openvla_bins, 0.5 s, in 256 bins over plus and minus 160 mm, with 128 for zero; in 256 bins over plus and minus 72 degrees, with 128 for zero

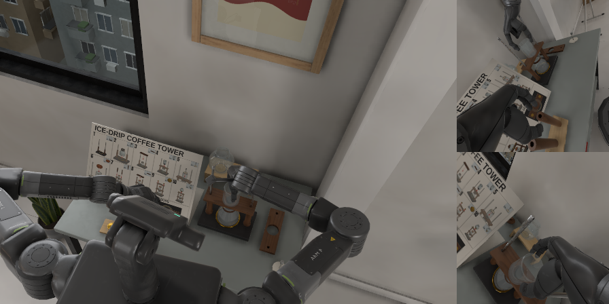R 15 126 1317, -9 64 76, -5 -76 64, 62, tips 15 8 124, 24 85 125, 6 85 125, -10 42 58, -22 41 53. L -273 201 1272, -9 64 77, -84 37 -40, 36, tips 15 -21 124, 24 -72 125, 6 -72 125, -10 -40 66, -21 -39 60. Base. Camera 2037, 9 -64 -76

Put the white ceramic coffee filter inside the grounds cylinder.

130 116 113 128 128 128 166 128 128 128 128 128 128 128 128 128 128 127 133 128 128 130 128 128 128 128 128 128 96 128 128 128 128 128 128 128 128 128 128 128 128 128 128 128 128 128 128
